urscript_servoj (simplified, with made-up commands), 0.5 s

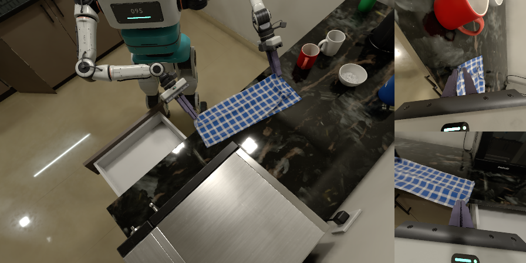R joints 68 2 -96 96 -164 57 70, 471 220 932, 59 59 -56, 71 -71 0, 3. L joints 99 146 -112 128 -122 42 113, 240 611 938, 58 33 -74, 64 37 67, 19. Torso joints 399. Camera 1028 339 1900, -44 -9 -89, -4 100 -9
right: servoj([1.1849, 0.0277, -1.6773, 1.6817, -2.8616, 0.9880, 1.2156])
right: rq_move(249)
left: servoj([1.7290, 2.5413, -1.9496, 2.2409, -2.1223, 0.7323, 1.9723])
left: rq_move(218)
set_torso([0.399])

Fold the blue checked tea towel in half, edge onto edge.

right: servoj([1.1850, 0.0279, -1.6767, 1.6813, -2.8605, 0.9874, 1.2141])
right: rq_move(255)
left: servoj([1.4697, 2.5579, -1.8267, 2.3066, -2.0533, 0.5984, 2.0516])
left: rq_move(210)
